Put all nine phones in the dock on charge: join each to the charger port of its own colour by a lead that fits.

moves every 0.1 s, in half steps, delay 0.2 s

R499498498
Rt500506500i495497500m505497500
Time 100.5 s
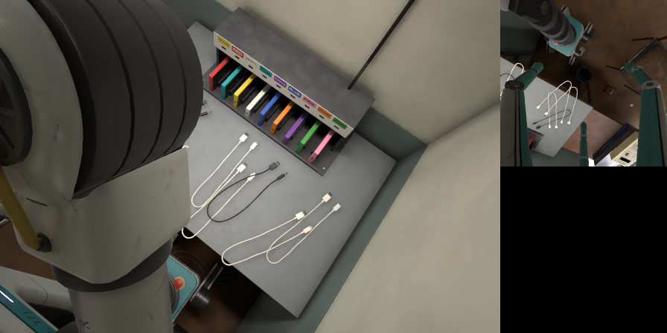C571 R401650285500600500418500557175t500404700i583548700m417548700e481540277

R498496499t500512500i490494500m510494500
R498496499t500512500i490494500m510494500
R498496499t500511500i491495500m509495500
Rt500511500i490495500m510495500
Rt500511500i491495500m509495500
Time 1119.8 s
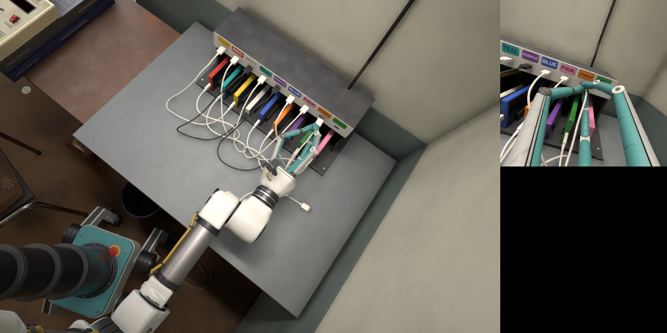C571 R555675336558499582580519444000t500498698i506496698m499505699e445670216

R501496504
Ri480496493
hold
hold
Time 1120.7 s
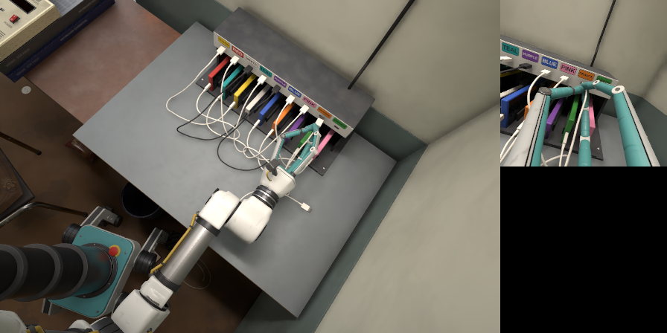C571 R555676336558499582580519444000t500498698i505496698m499505699e446670216

R495496497
R495496497t500506498i485499496m508490495
Ri485500495
Rm508489495
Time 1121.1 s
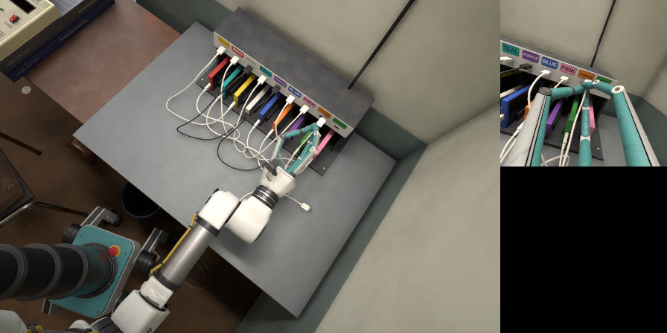C571 R555675336558499582580519444000t500498698i506495698m501506699e445670215

Rt500504499i489502497m504492497
hold
hold
Rt500506498i487501497m506490496
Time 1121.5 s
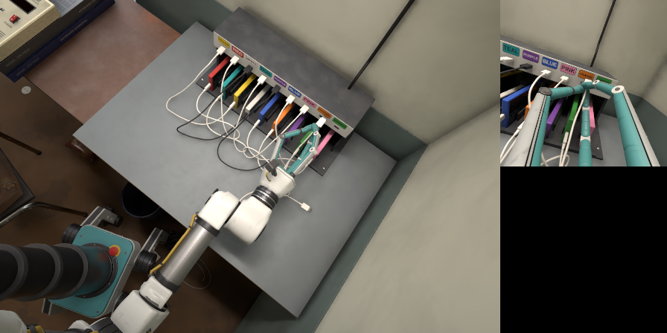C571 R555675336558499582580519444000t500497699i506495699m500506699e445670215

Rt500507497i484499495m509489495
Rt500509496i482498494m510488494
Rt500510496i480497493m512487493
Rt500511495i478496491m513485492
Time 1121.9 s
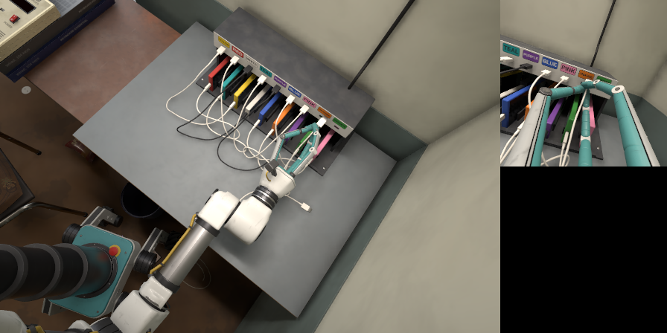C571 R555675336558499582580519444000t500498698i507495699m501506699e445670215

hold
hold
hold
R496498499
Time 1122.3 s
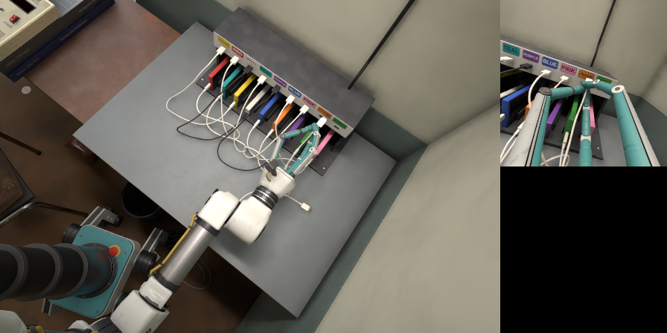C571 R555675336558499582580519444000t500498698i507495699m502506699e445670215

R496500501
R494502502
R494504502
R494504502
R494504502
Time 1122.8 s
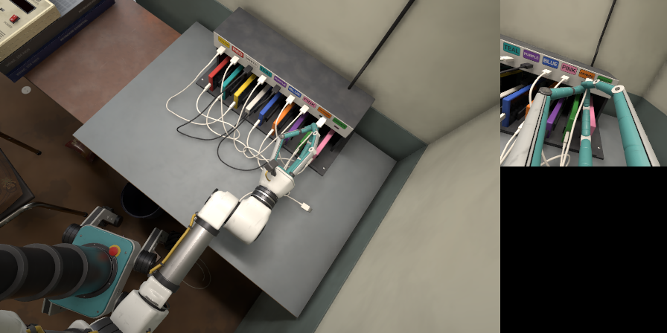C571 R555676336558499582580519444000t500498698i507495699m502506699e445670215

R492504502
R492506502
R492506502
R492506502
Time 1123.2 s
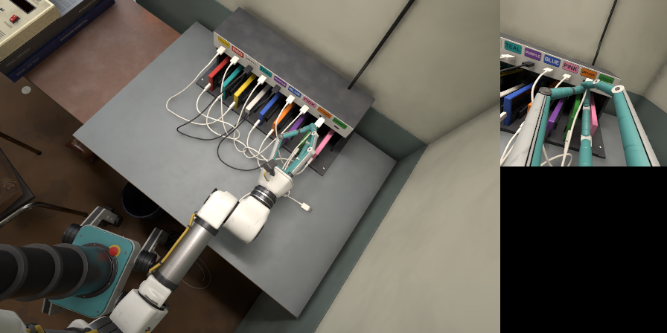C571 R554677337558499582580519444000t500498698i507495699m502506699e444671216

R494504502
R494504502
R494504502
hold
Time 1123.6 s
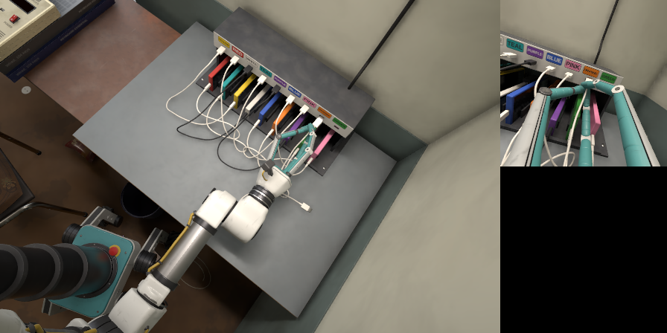C571 R553679337558499582580519444000t500498698i507495699m502506699e444671216

R496500501
hold
hold
hold
hold
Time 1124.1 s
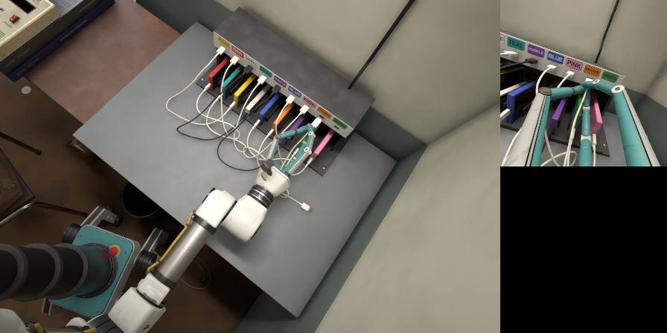C571 R553679338558499582580519444000t500498698i507495699m502506699e444671217

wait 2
R498498501
R499500504
R501502504
R502500506
R501500504
R501498504
R501498504
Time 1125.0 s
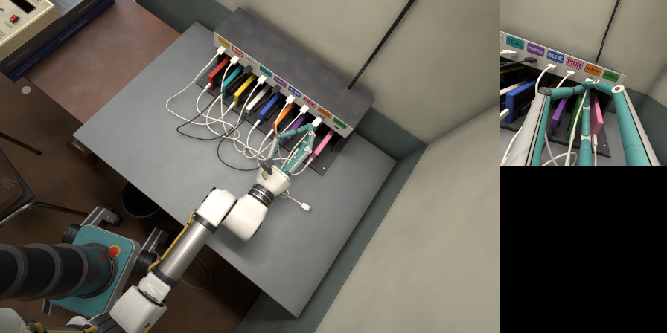C571 R554680338558499582580519444000t500498698i507495699m502506699e444671218

hold
Ri478497492
R499496502
hold
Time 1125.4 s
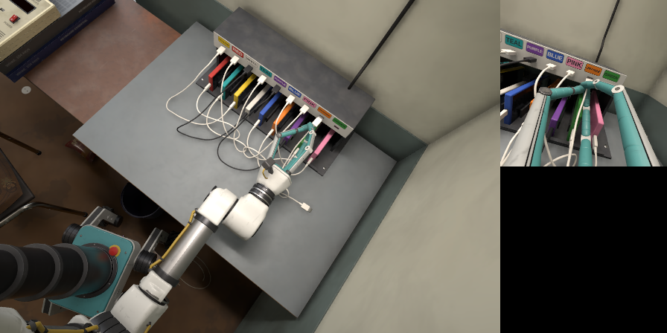C571 R554680339558499582580519444000t500498698i507495699m502506698e445671218

hold
hold
hold
hold
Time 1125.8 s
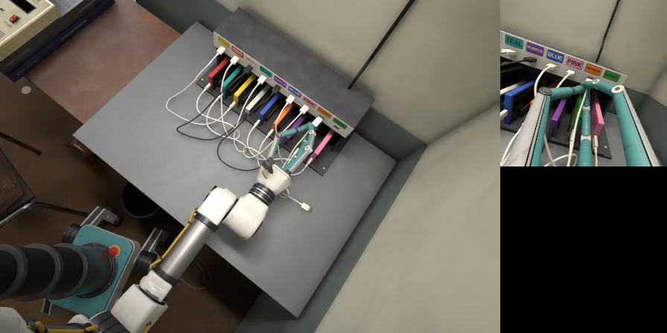C571 R554680339558499582580519444000t500498698i507495699m502506698e445671218

R498496499
hold
R497496497
R497494497
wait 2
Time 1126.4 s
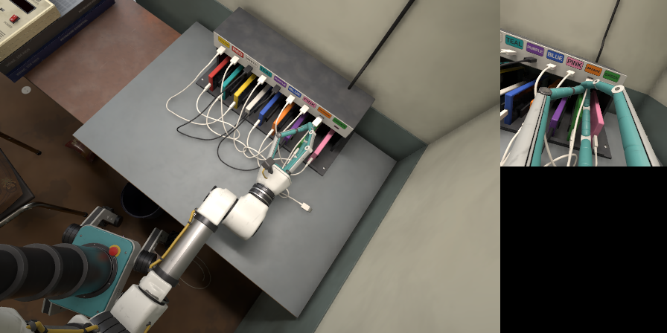C571 R554680339558499582580519444000t500498698i507495699m502506698e444671218

R498496501
R499496502
R501496504
hold
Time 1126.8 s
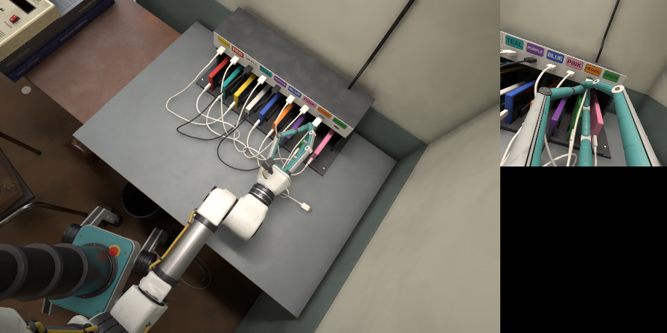C571 R554680339558499582580519444000t500498698i507495699m502506698e444671218

hold
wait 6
R498496501
R498496499
R495496497
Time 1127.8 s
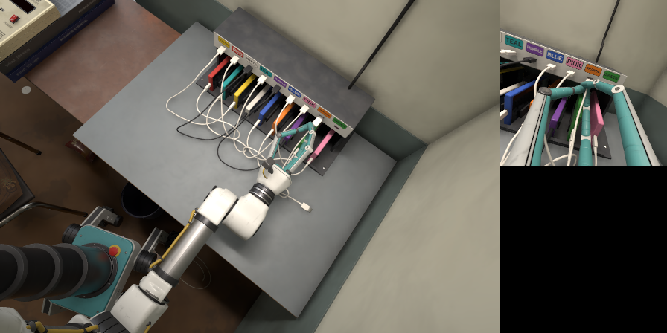C571 R554680339558499582580519444000t500498698i507495699m502506698e445671218

R494496495
R494496495
hold
hold
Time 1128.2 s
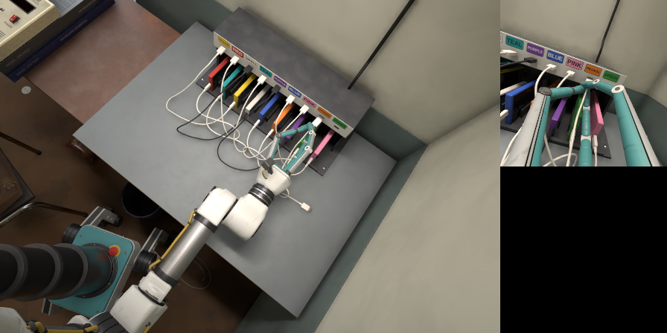C571 R554680338558499582580519444000t500498698i507495699m502506698e444671217

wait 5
R498498501
hold
R499498502
hold
hold
hold
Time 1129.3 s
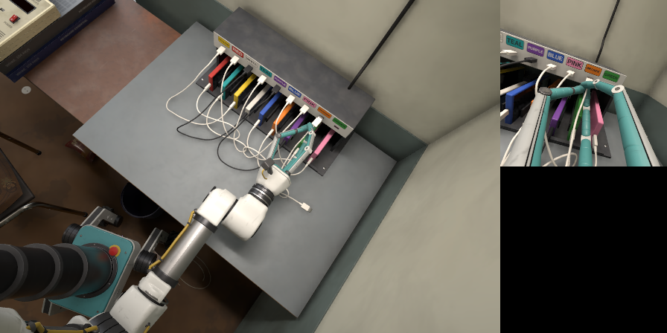C571 R554680339558499582580519444000t500498698i507495699m502506698e444671218

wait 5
R499498498
hold
hold
hold
R498496501
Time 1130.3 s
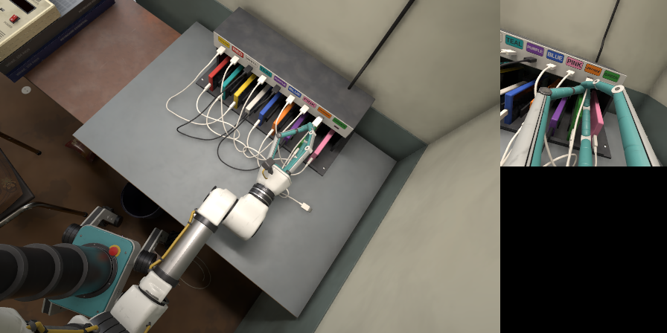C571 R554680339558499582580519444000t500498698i507495699m502506698e445671218

R499496502
hold
R501496502
hold
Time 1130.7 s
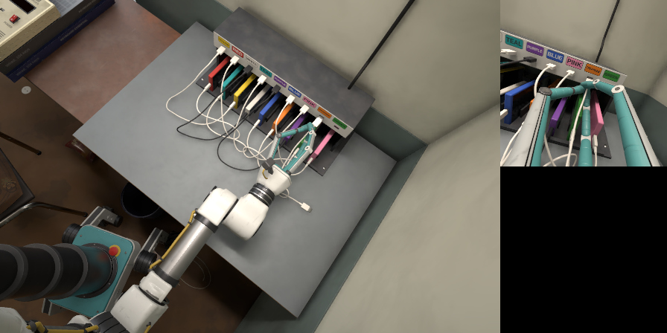C571 R554680339558499582580519444000t500498698i507495699m503506698e445671218

hold
hold
hold
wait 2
R498496499
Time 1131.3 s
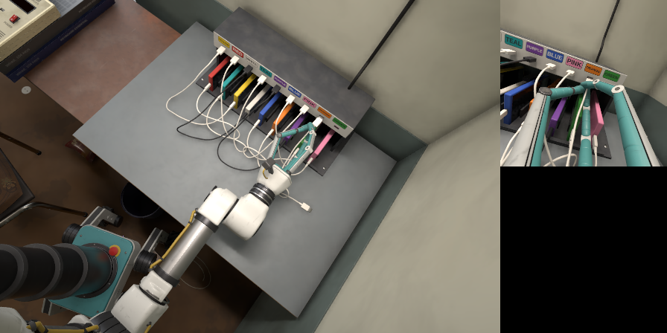C571 R554680339558499582580519444000t500498698i507495699m503506698e445671218

R495496497
R494494495
hold
R494496495
hold
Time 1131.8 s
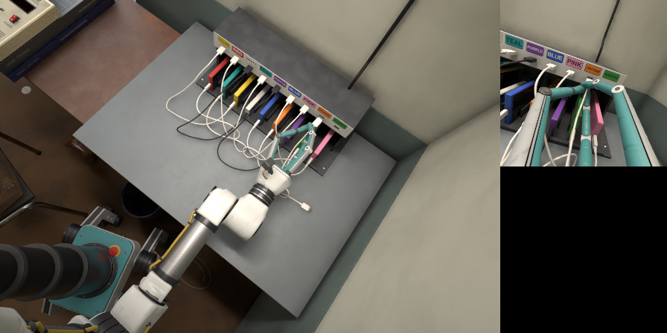C571 R554680339558499582580519444000t500498698i507495699m503506698e444671218

R498496499
R498496501
R499496502
hold
hold
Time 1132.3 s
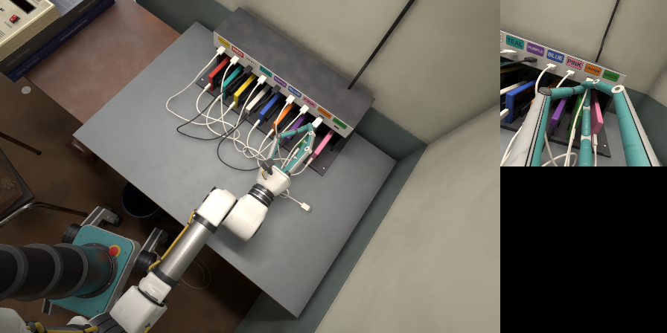C571 R554680338558499582580519444000t500498698i507495699m503506698e444671217

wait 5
R495498497
hold
hold
R498498501
